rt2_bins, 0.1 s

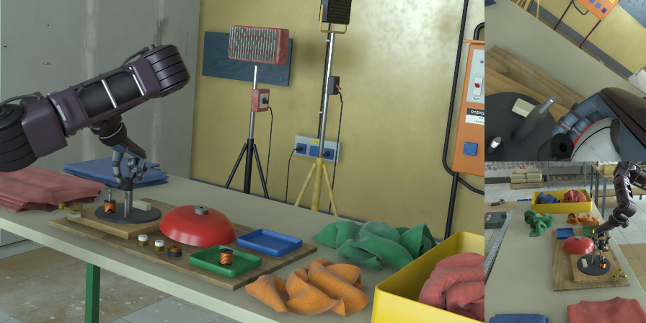R 499 -52 132, 2 7 -100, 95 -32 0, 20, tips 13 22 104, 21 53 106, 5 55 105, -8 34 48, -18 35 43. Base. Camera -644 -1062 505, 84 51 -20, 53 -84 7

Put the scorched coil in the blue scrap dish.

0 131 119 131 127 128 131 238 128 128 128 128 128 128 128 128 128 128 128 128 128 128 128 128 128 128
